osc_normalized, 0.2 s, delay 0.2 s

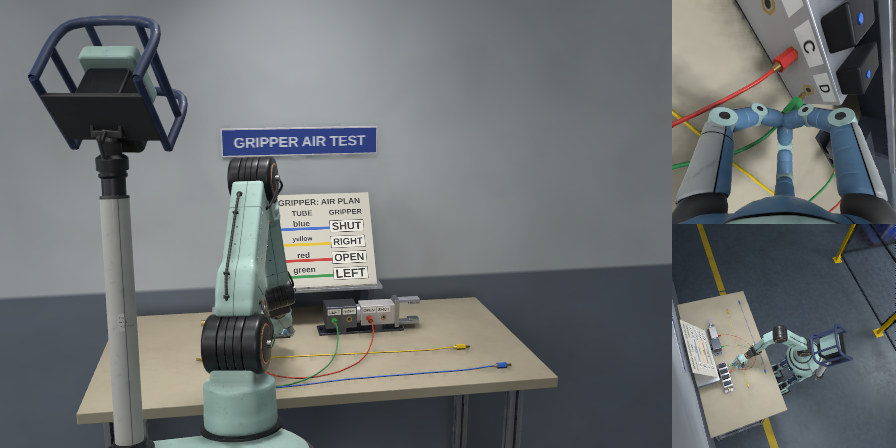R 507 -135 52, 72 -4 -69, 30 -88 37, 1, tips 0 -9 133, 6 3 131, -8 6 134. Base. Camera -1301 69 804, 95 -20 -24, -21 -98 0

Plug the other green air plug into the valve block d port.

[0.000, 0.000, 0.000, 0.000, 0.000, 0.000, 1.00, 0.000, 0.000, 0.000, 0.000, 0.000, 0.000, 0.000, 0.000, 0.000, 0.000, 0.000, 0.000]
